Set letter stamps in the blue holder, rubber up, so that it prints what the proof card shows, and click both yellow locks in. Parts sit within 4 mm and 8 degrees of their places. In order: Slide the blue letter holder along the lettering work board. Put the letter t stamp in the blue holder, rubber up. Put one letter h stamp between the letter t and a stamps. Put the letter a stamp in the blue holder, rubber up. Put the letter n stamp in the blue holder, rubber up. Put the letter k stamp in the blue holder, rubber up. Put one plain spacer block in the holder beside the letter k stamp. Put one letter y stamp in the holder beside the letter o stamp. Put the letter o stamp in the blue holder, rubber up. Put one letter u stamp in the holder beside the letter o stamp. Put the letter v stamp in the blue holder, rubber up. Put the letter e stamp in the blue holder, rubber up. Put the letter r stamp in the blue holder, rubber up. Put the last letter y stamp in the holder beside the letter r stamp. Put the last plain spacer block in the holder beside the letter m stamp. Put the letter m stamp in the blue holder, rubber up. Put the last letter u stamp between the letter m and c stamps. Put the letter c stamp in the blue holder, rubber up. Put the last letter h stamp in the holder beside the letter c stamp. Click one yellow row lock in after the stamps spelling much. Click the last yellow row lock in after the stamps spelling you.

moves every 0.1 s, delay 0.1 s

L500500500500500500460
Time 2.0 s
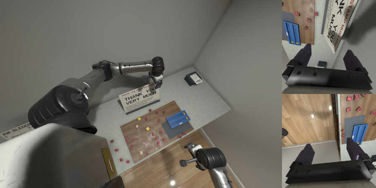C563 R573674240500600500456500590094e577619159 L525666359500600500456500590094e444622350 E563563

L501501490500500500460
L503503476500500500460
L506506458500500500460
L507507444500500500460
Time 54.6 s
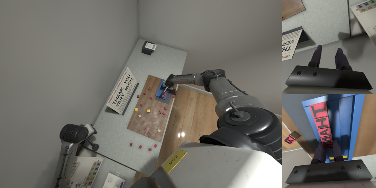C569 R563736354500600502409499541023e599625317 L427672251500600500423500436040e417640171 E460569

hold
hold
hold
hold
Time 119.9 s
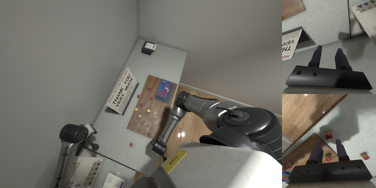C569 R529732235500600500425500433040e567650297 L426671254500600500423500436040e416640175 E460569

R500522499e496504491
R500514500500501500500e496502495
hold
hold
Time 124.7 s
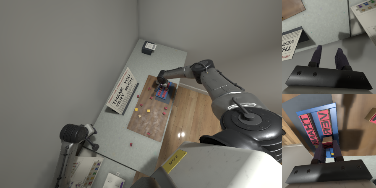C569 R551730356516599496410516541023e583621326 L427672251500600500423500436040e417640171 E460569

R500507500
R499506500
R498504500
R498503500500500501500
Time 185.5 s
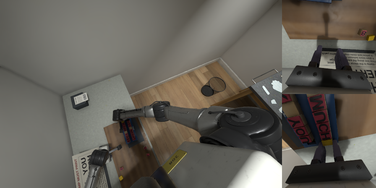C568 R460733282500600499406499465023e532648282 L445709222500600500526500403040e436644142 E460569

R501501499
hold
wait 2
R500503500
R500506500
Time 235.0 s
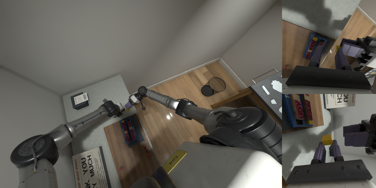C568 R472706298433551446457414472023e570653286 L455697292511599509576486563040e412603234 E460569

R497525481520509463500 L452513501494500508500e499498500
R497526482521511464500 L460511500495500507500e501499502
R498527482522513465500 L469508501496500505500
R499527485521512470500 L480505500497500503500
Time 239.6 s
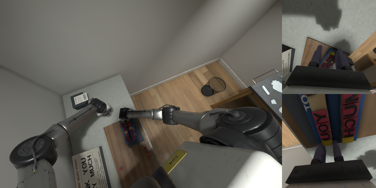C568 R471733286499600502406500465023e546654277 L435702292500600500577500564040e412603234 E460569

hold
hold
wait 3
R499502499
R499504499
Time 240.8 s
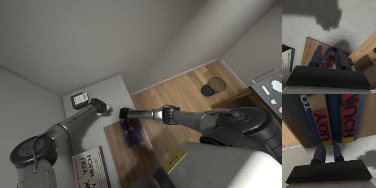C568 R471734286499600502406500465023e546654277 L435702292500600500577500564040e411603233 E460569

R500486499 L475500479
R501471502 L479500483
R502459512 L488500490
R502453522499500499500e513494523
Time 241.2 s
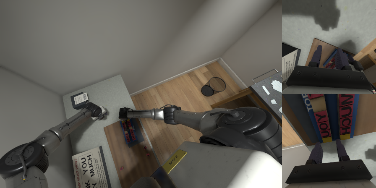C568 R472726286499600502406499465040e550654280 L426702284500600500577500564040e405601226 E460569

R503452536
R503456544
R503465540
R503475530499500499500
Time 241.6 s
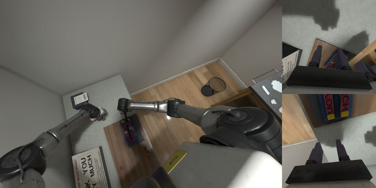C568 R473707301499600501406500466040e553650291 L426702284500600500577500564040e405601226 E460569

R502487517
hold
hold
hold
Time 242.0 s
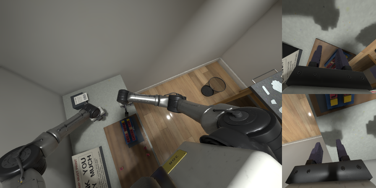C568 R473702307500600500406500465040e554649294 L426702284500600500577500564040e405601226 E460569

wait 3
R500499500
hold
R500500500
hold
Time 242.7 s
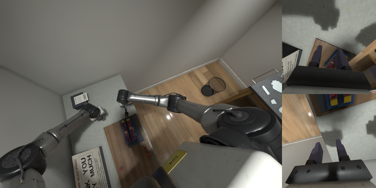C568 R473702307500600500406500466040e554649294 L426702284500600500577500564040e405601226 E460569

hold
hold
hold
hold
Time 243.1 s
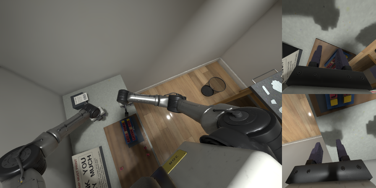C568 R473702307500600500406500466040e554649294 L426702284500600500577500564040e405601226 E460569

hold
hold
hold
hold
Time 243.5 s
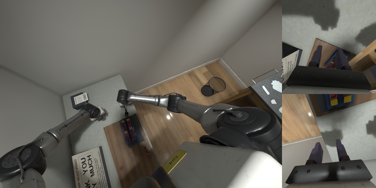C568 R473702307500600500406500466040e554649294 L426702284500600500577500564040e405601226 E460569

done
